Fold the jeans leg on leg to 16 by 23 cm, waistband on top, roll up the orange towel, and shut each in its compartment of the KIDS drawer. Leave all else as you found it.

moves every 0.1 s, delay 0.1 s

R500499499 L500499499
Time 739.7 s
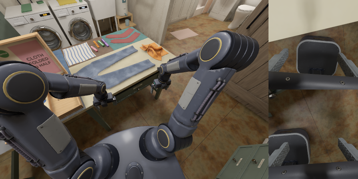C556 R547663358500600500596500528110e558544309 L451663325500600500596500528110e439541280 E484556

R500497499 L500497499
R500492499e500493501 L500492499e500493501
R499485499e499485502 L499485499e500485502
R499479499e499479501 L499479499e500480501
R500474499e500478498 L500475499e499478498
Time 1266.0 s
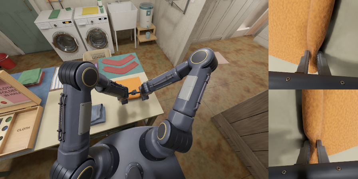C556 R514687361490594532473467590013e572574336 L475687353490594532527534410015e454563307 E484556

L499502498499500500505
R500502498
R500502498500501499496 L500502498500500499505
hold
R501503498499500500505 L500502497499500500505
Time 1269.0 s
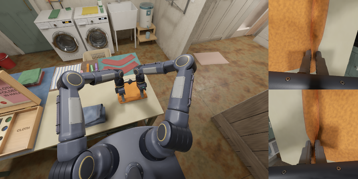C556 R516683356513588454475547585008e563589347 L477683347514588454524452415010e427591321 E484556

hold
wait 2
R499499500498500499500 L499499500498500499500
R499499501495500498500 L499499501495500499500
R499499502493500497500 L499499502492500498500
R498499503491500497500e490518508 L499499503491500498500
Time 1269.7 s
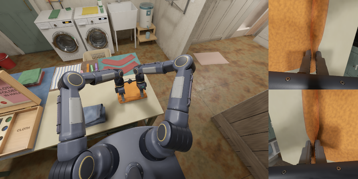C556 R515683357514586452476550583008e562590348 L477683348514587452524450417010e427593322 E484556

R498499504491500497500 L498499503491500498500
R498500504491500497500 L498499503491500498500
R498500504493500498500 L498500504493500498500
R498500503495500499500 L498500504494500498500
R499500503496500499500 L499500503496500499500
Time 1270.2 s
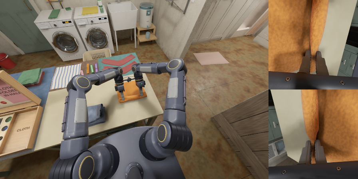C556 R515683359518577439479564574008e556599351 L476683350517577439522437426010e431603325 E484556

R499501502497500499500 L499500502497500499500
L499500500
R500500499
hold
hold
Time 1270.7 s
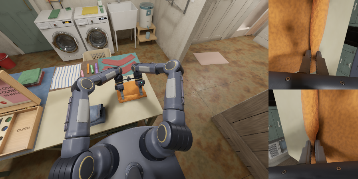C556 R514683361519574435479567571008e554601352 L476683351518574435521433429010e433606325 E484556

R500500500503500500500 L500499499503500501500
R499499500507500502500 L500499499506500502500
R499499499511500503500 L499499500510500503500
R500499500514500504500 L499499500514500503500
R500499501515500504500 L499499500515500504500
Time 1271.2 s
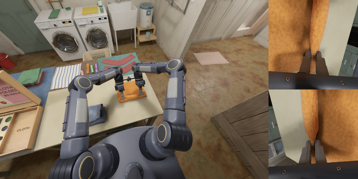C556 R514683361517580443478560577008e557597351 L476683352516580442523440423010e431601324 E484556

R499499501515500504500 L499498501515499504500
R499499501513500504500 L500498501512500503500
R499499501509500503505 L500498500509500502500
hold
L499499500502500501500
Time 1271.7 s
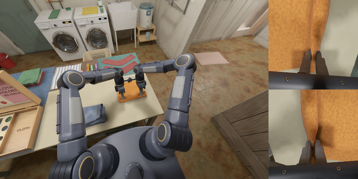C556 R514683362511592463475539589008e563588347 L475683352511592462526461412010e428589321 E484556

R500500499501500500500
hold
hold
hold
R498500503504499501530 L499501502504500501528
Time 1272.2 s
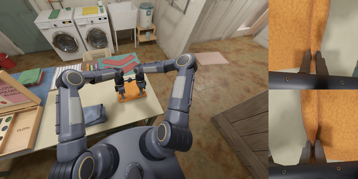C556 R514683362511593464475538589008e563587346 L475683352510593464526462411010e428588320 E484556

R497501506507499502500 L498501505507500502500
R497501508509500503500 L497501507508500502500
R498501507508500503500e506498497 L497501507508500502500
R499501504505500502500
L500499500502500500500
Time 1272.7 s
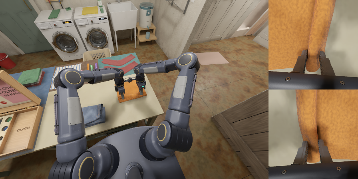C556 R513684365508596474473527592030e565585345 L474684356508596474527473408034e429585319 E484556

R499499500501500500500
hold
hold
hold
R499499500 L499499500
R499499501501500500500 L498499502501500501500
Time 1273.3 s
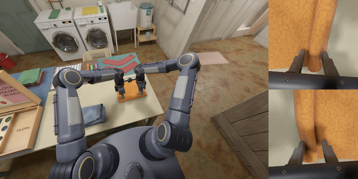C556 R513684366507597476473525593038e565585345 L474684356508597475527474407038e428584319 E484556

R498498503502500500500 L498499504502500501500
R498498505503500501500 L498498505503500501500
R498497506503500501500 L497498506503500501500
R498497506503500501500 L498498506503500501500
R497498506503500501500 L498498506504500501500
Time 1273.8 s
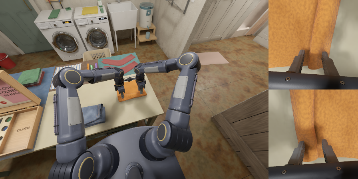C556 R512683369506598479472522594038e565584345 L473683359506598479528478406038e429584319 E484556

R498498506503500501500 L498498506504500501500
R498498506504500501500 L497498506504500501500
R498498506504500501500 L497498506503500501500
R498498504503500500500 L498498504503500501500
R498498503 L499498503
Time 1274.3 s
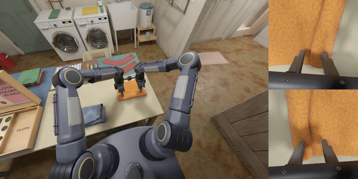C556 R511682372504599485472515595038e565583344 L472682362504599485528485405038e430582318 E484556

R499499501501500500500
hold
hold
hold
R499494499502500501478
R499489498503501501500
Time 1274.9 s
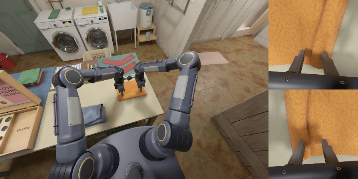C556 R511682373504599486472514595038e564583344 L472682363503599486528486405038e430582318 E484556

R501488493504501501500
R502491487504500502500
R503494481505500502500
R503497477504500501500
R504499474504500501500e508489490
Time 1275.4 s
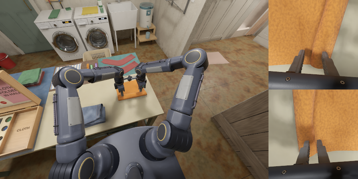C556 R512678369501600494472506596016e568576339 L472682363503599486528486405038e430582318 E484556

R505501474503500501500
R504503479503500501500
R502505485503500500500
R500508491
R500510496
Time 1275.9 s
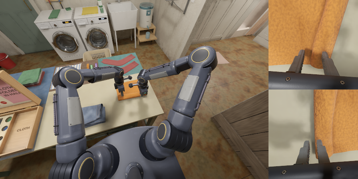C556 R514679358500600500472500596016e570571335 L472682363503599486528486405038e430582318 E484556

R500507499
hold
hold
hold
L499494499502500500478
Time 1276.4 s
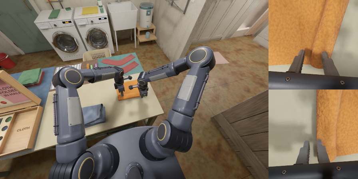C556 R514682357500600500472500596016e569572336 L472682363503599486528486405038e430582318 E484556

L500490498504500500500
L502488494505500501500e496489494
L504491489505501501500e498488493
L505494484504500501500
L507496479504500501500
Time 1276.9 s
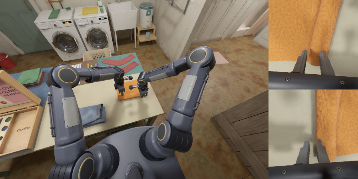C556 R514682357500600500472500596016e569572336 L473678360502600493527493404020e429577315 E484556

L508499476504500501500
L508501476503500501500
L506504481503500501500
L504506487
L501509493501500500500
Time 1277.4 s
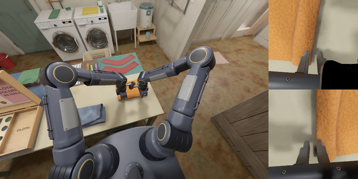C556 R514682357500600500472500596016e569572336 L477679350500600500528500404016e432569311 E484556

L501510497501500500500
L500507498
hold
hold
hold
R499500500 L500497500
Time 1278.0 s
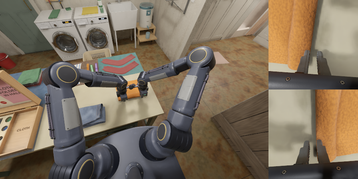C556 R514682357500600500472500596016e569572336 L477682349500600501528501404016e433570312 E484556

R499500502 L500495501
R499500504 L499494503499500500500
R498501505500500501500 L498495504
R498501505 L498497505
R498500505 L498498505
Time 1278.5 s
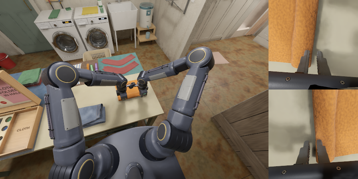C556 R513682359500600500472500596016e569573337 L477680350500600500528500404016e433570312 E484556

R498500506 L498499506
R497500506 L498500506
R497499506 L498503505
R497499506 L498505504
R498499506 L497504505
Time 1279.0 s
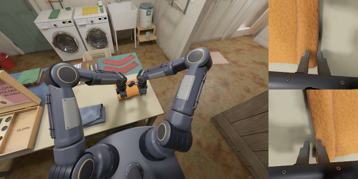C556 R512683363499600500472500596016e569575338 L476681354500600500528499404016e432571313 E484556

R498499507 L497502505
R497499507 L498501505
R497499506 L498500506
R497499506 L498499506
R497499507 L497499506
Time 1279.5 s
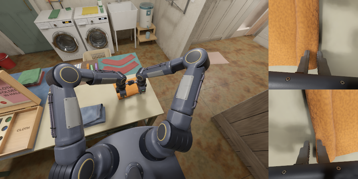C556 R511683367499600500473500596016e568576339 L475682357500600500528500404016e432574314 E484556

R497499507 L497499507
R498499506 L498499506
R498499505 L498499505
R498498503 L498499503
R499499501 L499500501
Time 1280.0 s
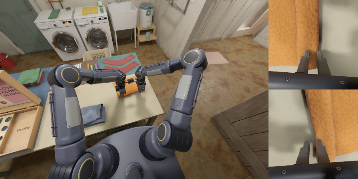C556 R510683370499600500472500596016e567578341 L474682361500600500528500404016e432575315 E484556

hold
hold
hold
R499494499500499499492 L499494499501500500491
R499490500 L499490500
R498489503499500499500 L498490502499500500500
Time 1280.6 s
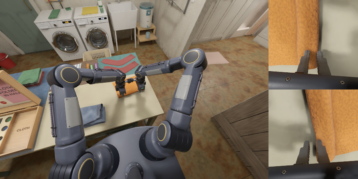C556 R510681371500600500472500596016e566577341 L474681361500600500528500404016e432575315 E484556

R498491508497500499500 L497492505497500499500
R496493514496500499500 L495494510495500499500
R495495518495500498500e493515511 L494496514495500499500
R495497519495500498500 L494498515495500499500
R495500518496500499500 L494500514496500498500
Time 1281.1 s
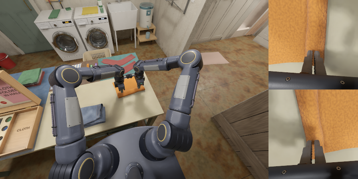C556 R508678378502600493472507596005e564580343 L472678367502600494528493404004e431578316 E484556

R496501517496500499500 L494502513496500498500
R496502516496500498500 L494502513496500499500
R496503513496500499500 L496503510496500499500
R497503509498500499500 L497502507
R499501504 L498501503
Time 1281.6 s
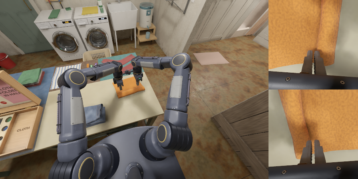C556 R506679386504599485472515595005e558588348 L469679373504599485528485405004e431587320 E484556

R499499500500500500500 L499500500500500500500
hold
hold
R500502499 L500501499
R500505499 L500504499
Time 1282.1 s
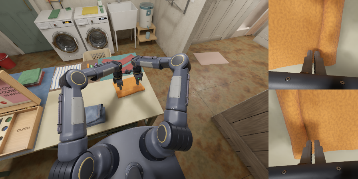C556 R506680387504599485472516595005e557589348 L469680374504599485528485405004e432588321 E484556

R500508499 L500508499
R499509500 L500510499
R500510500 L500511498
R500510499 L500510497
R500508498 L500508497
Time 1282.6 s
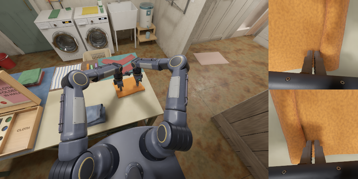C556 R506685387504599485472516595005e557592349 L469685374504599485528485405004e432590322 E484556

R499505498 L500505499
L499503499
R500501499
hold
R500499499
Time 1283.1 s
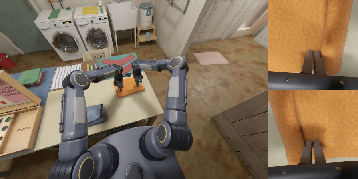C556 R506687387505599485472516595005e556593350 L469687374504599485528485405004e432592322 E484556

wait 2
R499500498 L500500499
R499501498
L500501498
R500500499
R500501499
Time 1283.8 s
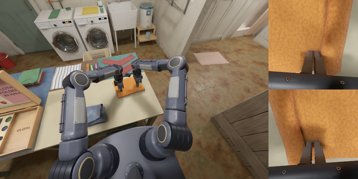C556 R506687387504599485472516595005e556593350 L470687374504599485528485405004e432592322 E484556

L499501499
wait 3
R501500496501500500525 L500500496500500500536
R502500492 L501500493501500500500
R503500490502500500500 L501500491502500500500
R502500491 L501500491
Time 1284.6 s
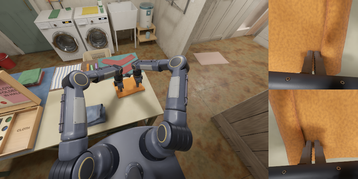C556 R506687386504599486472515595012e557592350 L470687373504599486527485405004e432591322 E484556

R503500492502500501500 L501500492501500501500
R503501492 L501500493502500501500
R502500494501501500500
R500500497
hold
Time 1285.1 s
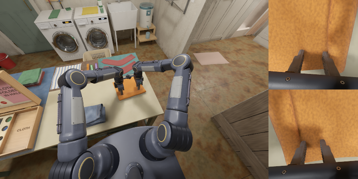C556 R507687383503599489472511595030e560589348 L470687370503599489528489405040e431587321 E484556

hold
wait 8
R502500494 L501501494
R503500489 L503501489
R505500483 L505500484
R506500478 L505500480
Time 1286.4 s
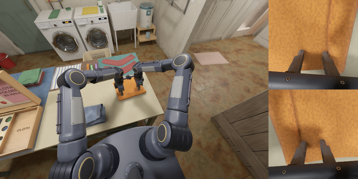C556 R508687381503599489473511596030e561588347 L471687368503599489528489405040e431586320 E484556

R507500476 L506501478
R507500477 L506500478
R507500477499499500500e509495495 L506500479
R506500477e509496495 L506501479
R507500477 L506501479
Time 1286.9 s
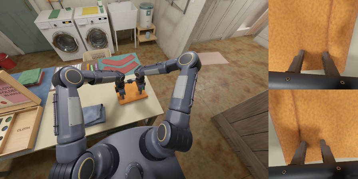C556 R511687369503599489472511595030e565583344 L474687358503599489528489405040e431581318 E484556

R507500477 L505500478
R506500477 L505500478499500500500
R506500477 L506501479
R505500481 L505500483
R504500486 L503500487
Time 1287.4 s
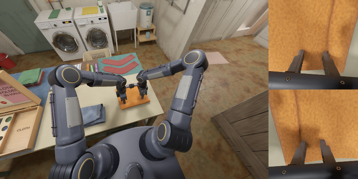C556 R515687358503599489472511595030e568578340 L477687348503599489528489405040e432576315 E484556

R502500492 L501501492
hold
hold
hold
R499492501500500500503 L499493500499500500490
R498485503 L499486502499500500490
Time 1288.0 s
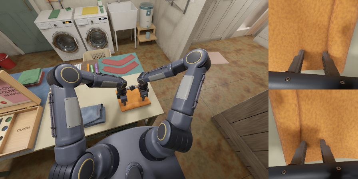C556 R516687354503599489472512595030e569577339 L478687345503599489528489405040e432575315 E484556

R494484510 L496484510500500500490
R490488518500500499500 L492488519
R487492528e492511510 L488492528
R487495533 L486495533499500500503
R488497534499500500500 L487497533
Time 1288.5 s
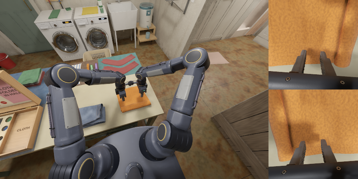C556 R512681362504599489472512595033e567577340 L475681352503599488528488405030e430575315 E484556

R489499532 L490500531500500499500
R490501531 L491502529500500499500
R491502529500500500500 L491502527499500500500
R493503524 L493502522
R495503517500500499500 L495502516
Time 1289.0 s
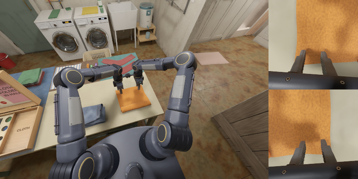C556 R507681380504599487472514595033e560585346 L469681369504599486528486405033e430585319 E484556

R497501509 L497501508
R498499502500500500500
hold
R500499499
L500500499
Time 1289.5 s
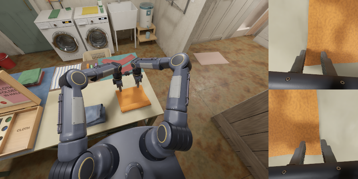C556 R505682385504599486472514595033e557588348 L468682374504599486528486405033e432588321 E484556

R499501499501500500500 L500501499
R498503498 L499503499501500500500
R497505497502500501500 L498505499502500500500
R497507497503500501500 L498506498503500500500
R499508498503501501500 L498507499503500500500
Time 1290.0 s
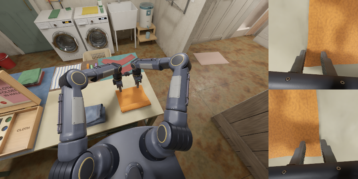C556 R505683385504599488472513595033e557588348 L468683374503599487528487405033e431588321 E484556

R499507499 L499508499503500501500
R500506499502500500500 L499507499
R499505499 L500504499501500500500
Re502505501 L500502499501500500500
hold
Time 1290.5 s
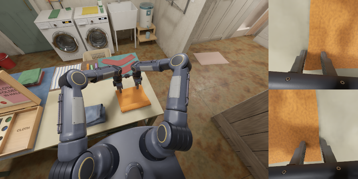C556 R505687384503600492472509596033e557589348 L467687374503600491528491404033e431588321 E484556

hold
L499499499
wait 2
R500500499 L500500499
R500501499 L500501498
R500502499 L500502498
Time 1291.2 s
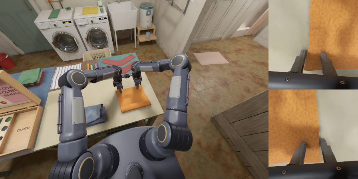C556 R504687384503600492472509596033e558590349 L467687374503600492528491404033e431588321 E484556

R500502499 L500502499
hold
hold
hold
R500501499500500500497 L500501499500500500497
hold
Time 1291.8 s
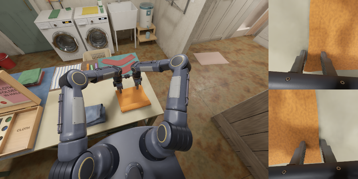C556 R504688385503600492472509596033e558590349 L468688374503600492528491404033e431589321 E484556

hold
R500502499500500500497 L500502499500500500496
hold
R500501499501500500497 L499502499500500500497
hold
